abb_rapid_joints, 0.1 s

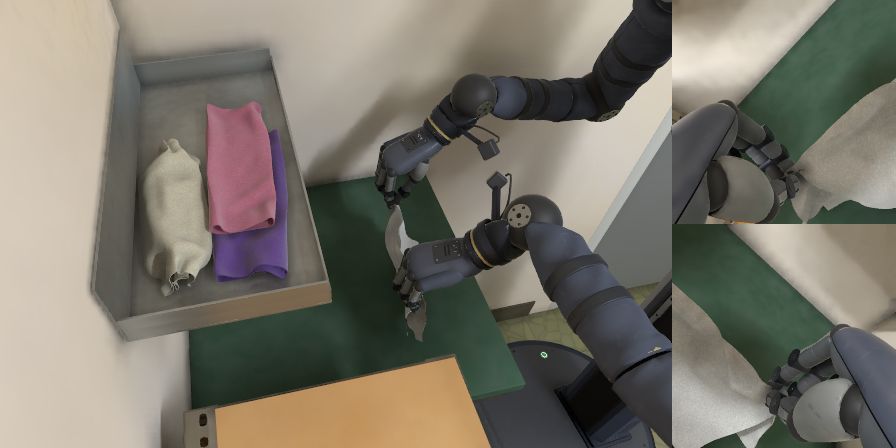R joints -15 21 6 125 19 -66 6, 428 -294 137, 11 0 -99, 99 3 11, 0, tips 21 49 121, 25 60 127, 5 48 123, -12 48 122, -28 50 109. L joints 52 10 -90 98 11 -77 75, 466 -99 135, 10 -2 -99, -95 31 -10, 0, tips 15 -45 122, 18 -59 125, 4 -57 125, -12 -52 122, -28 -55 109. Torso joints 916. Camera 713 286 818, -18 -62 -76, -96 28 -1
T_ROB_R: MoveAbsJ [-15.5,21.0,5.9,125.1,18.6,-66.4,6.2], vmax, fine, tool0;
T_ROB_R: g_MoveTo 0.0;
T_ROB_R: Set_thumb [21.3,49.2,121.3];
T_ROB_R: Set_index [24.6,60.2,127.2];
T_ROB_R: Set_middle [4.7,48.2,122.8];
T_ROB_R: Set_ring [-12.3,48.1,121.7];
T_ROB_R: Set_little [-28.0,49.9,109.2];
T_ROB_L: MoveAbsJ [52.1,10.0,-89.5,98.4,10.9,-76.6,75.5], vmax, fine, tool0;
T_ROB_L: g_MoveTo 0.0;
T_ROB_L: Set_thumb [14.9,-44.5,122.3];
T_ROB_L: Set_index [17.9,-59.4,125.3];
T_ROB_L: Set_middle [3.9,-57.0,125.0];
T_ROB_L: Set_ring [-12.3,-52.0,122.0];
T_ROB_L: Set_little [-27.9,-54.6,108.9];
Set_torso [916.0];

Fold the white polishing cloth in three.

T_ROB_R: MoveAbsJ [-14.5,20.7,5.1,121.5,18.2,-63.7,5.4], vmax, fine, tool0;
T_ROB_R: Set_thumb [19.7,72.7,107.9];
T_ROB_R: Set_index [19.3,35.2,116.7];
T_ROB_R: Set_middle [4.6,45.0,120.9];
T_ROB_R: Set_ring [-12.3,48.0,121.7];
T_ROB_R: Set_little [-27.9,49.9,109.2];
T_ROB_L: MoveAbsJ [51.5,9.4,-89.7,94.6,10.4,-73.4,75.2], vmax, fine, tool0;
T_ROB_L: Set_thumb [19.8,-71.3,107.3];
T_ROB_L: Set_index [19.5,-39.4,117.3];
T_ROB_L: Set_middle [4.5,-48.3,121.1];
T_ROB_L: Set_little [-27.8,-54.5,108.9];
Set_torso [916.8];
